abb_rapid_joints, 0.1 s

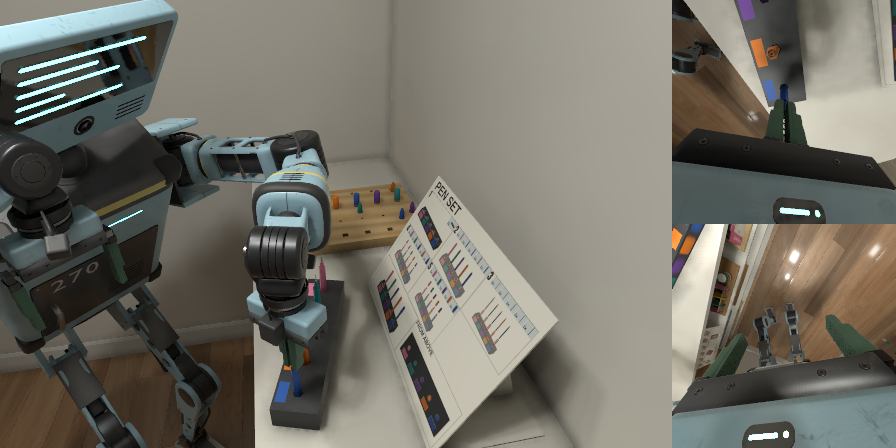R joints 150 34 -80 121 -56 99 -88, 347 -115 1065, 0 0 -100, 0 -100 0, 110. L joints 133 15 -95 74 -79 91 -26, 586 61 931, 0 0 -100, 100 9 0, 4. Torso joints 334. Base. Camera 952 -259 1489, -54 65 -54, 79 62 -4
T_ROB_R: MoveAbsJ [150.4,34.5,-79.9,121.1,-56.1,99.0,-88.5], vmax, fine, tool0;
T_ROB_R: g_MoveTo 110.0;
T_ROB_L: MoveAbsJ [133.4,14.7,-95.1,73.6,-79.0,90.9,-26.4], vmax, fine, tool0;
T_ROB_L: g_MoveTo 4.1;
Set_torso [333.7];
Set_base [0.0,0.0,0.0];

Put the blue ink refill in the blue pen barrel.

T_ROB_L: MoveAbsJ [133.4,14.6,-95.1,73.6,-79.0,90.8,-26.4], vmax, fine, tool0;
T_ROB_L: g_MoveTo 0.0;
